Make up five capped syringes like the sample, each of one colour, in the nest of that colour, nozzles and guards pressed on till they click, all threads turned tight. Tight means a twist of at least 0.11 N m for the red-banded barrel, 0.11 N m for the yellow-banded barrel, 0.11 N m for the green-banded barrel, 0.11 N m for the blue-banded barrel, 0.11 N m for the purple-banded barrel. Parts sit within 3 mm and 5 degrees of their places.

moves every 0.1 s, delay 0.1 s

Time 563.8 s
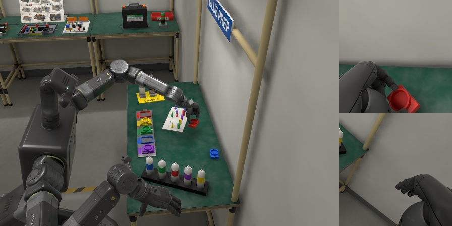C537 R492719407500600500598500520096t515488623i521606624m504606625r487607622l472604602e415703355 L527760587511598487422501437021t515479624i515429625m506456563r490459557l479459552e430695605

L442492536500522501500m500499499r500499499l500499499e434506545
L443495535499522500500e434513537
L443498536499522500500
L443500537500522500500r499499499
L443503536500522501500
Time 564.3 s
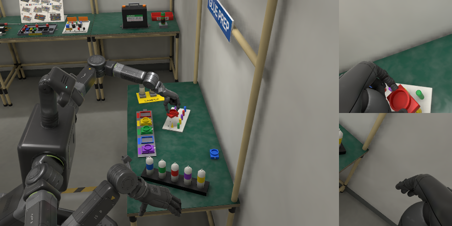C537 R492719407500600500598500520096t515488623i521606624m504606625r487607622l472604602e415703355 L499758605506598483405501470022t515479624i515429625m506455562r490458556l478458551e396702623

L444505535500522501500
L445509534500522501500
L446512533500522500500e455525501
L451516530500521500500e464522498
L460519525500518500500e475516497
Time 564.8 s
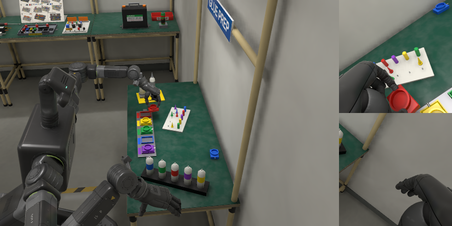C537 R492719407500600500598500520096t515488623i521606624m504606625r487607622l472604602e415703355 L474762620500598482400500502022t515479624i515429625m506455562r490457556l478458551e375712625

L471520519501515500500e485509497
L482519511501511500500
L490515505500507501500
L496508502500504501500
hold
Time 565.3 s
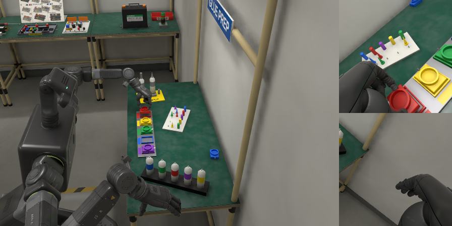C537 R492719407500600500598500520096t515488623i521606624m504606625r487607622l472604602e415703355 L463771627496598482402500522022t515479624i515429625m506455562r490457556l478458551e367717624

hold
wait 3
L501499498
hold
hold
hold
